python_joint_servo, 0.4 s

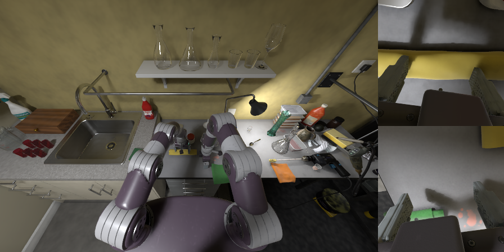R joints -11 59 16 93 -1 12 -78, 443 -115 850, 0 0 -100, 100 1 0, 94. L joints -16 76 8 62 0 33 7, 536 50 832, 1 0 -100, -17 -99 0, 94. Torso joints 821. Base. Head 0 48. Camera 22 -1 1695, 67 0 -74, 0 -100 0
right.servo_j([-0.194, 1.036, 0.277, 1.618, -0.016, 0.211, -1.370])
right.gripper.move(0.094)
left.servo_j([-0.286, 1.326, 0.147, 1.088, -0.003, 0.571, 0.122])
left.gripper.move(0.094)
torso.move(0.821)
base.move(0.000, 0.000, 0.000)
head.move(-0.002, 0.838)

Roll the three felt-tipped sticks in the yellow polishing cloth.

right.servo_j([-0.194, 1.036, 0.277, 1.617, -0.016, 0.213, -1.370])
left.servo_j([-0.275, 1.387, 0.108, 1.004, 0.003, 0.635, 0.106])
